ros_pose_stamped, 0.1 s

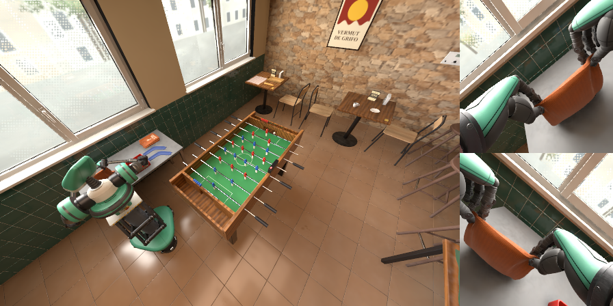R 557 -63 178, 27 11 -96, 94 18 28, 3, tips 16 36 125, 22 53 126, 6 54 126, -12 47 122, -28 49 109. L 549 97 176, 25 -11 -96, -95 17 -27, 2, tips 17 -34 124, 22 -51 126, 8 -51 125, -13 -47 122, -27 -49 109. Base. Camera -1169 -233 1436, 46 -48 -74, -77 -64 -6
right_pose: {position: {x: 0.5567, y: -0.0631, z: 0.1782}, orientation: {x: 0.629, y: 0.764, z: 0.129, w: 0.069}}
right_gripper: {position: 0.0025}
right_thumb: {thumb_x: 0.0163, thumb_y: 0.0357, thumb_z: 0.1250}
right_index: {index_x: 0.0222, index_y: 0.0525, index_z: 0.1263}
right_middle: {middle_x: 0.0061, middle_y: 0.0540, middle_z: 0.1259}
right_ring: {ring_x: -0.0123, ring_y: 0.0474, ring_z: 0.1220}
right_little: {little_x: -0.0279, little_y: 0.0493, little_z: 0.1092}
left_pose: {position: {x: 0.5488, y: 0.0969, z: 0.1765}, orientation: {x: -0.632, y: 0.763, z: -0.123, w: 0.064}}
left_gripper: {position: 0.0021}
left_thumb: {thumb_x: 0.0165, thumb_y: -0.0337, thumb_z: 0.1244}
left_index: {index_x: 0.0216, index_y: -0.0507, index_z: 0.1258}
left_middle: {middle_x: 0.0085, middle_y: -0.0509, middle_z: 0.1251}
left_ring: {ring_x: -0.0127, ring_y: -0.0468, ring_z: 0.1219}
left_little: {little_x: -0.0271, little_y: -0.0491, little_z: 0.1087}
base: {forward: 0.0000, left: 0.0000, turn_left: 0.000}

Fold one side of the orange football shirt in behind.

right_pose: {position: {x: 0.5421, y: -0.0623, z: 0.1636}, orientation: {x: 0.628, y: 0.764, z: 0.129, w: 0.072}}
right_gripper: {position: 0.0000}
right_thumb: {thumb_x: 0.0208, thumb_y: 0.0789, thumb_z: 0.1008}
right_index: {index_x: 0.0182, index_y: 0.0277, index_z: 0.1140}
right_middle: {middle_x: 0.0052, middle_y: 0.0416, middle_z: 0.1195}
right_ring: {ring_x: -0.0122, ring_y: 0.0470, ring_z: 0.1218}
right_little: {little_x: -0.0278, little_y: 0.0492, little_z: 0.1092}
left_pose: {position: {x: 0.5337, y: 0.0969, z: 0.1623}, orientation: {x: -0.632, y: 0.762, z: -0.123, w: 0.064}}
left_gripper: {position: 0.0000}
left_thumb: {thumb_x: 0.0205, thumb_y: -0.0758, thumb_z: 0.1017}
left_index: {index_x: 0.0188, index_y: -0.0259, index_z: 0.1132}
left_middle: {middle_x: 0.0054, middle_y: -0.0398, middle_z: 0.1188}
left_ring: {ring_x: -0.0127, ring_y: -0.0475, ring_z: 0.1219}
left_little: {little_x: -0.0270, little_y: -0.0491, little_z: 0.1087}
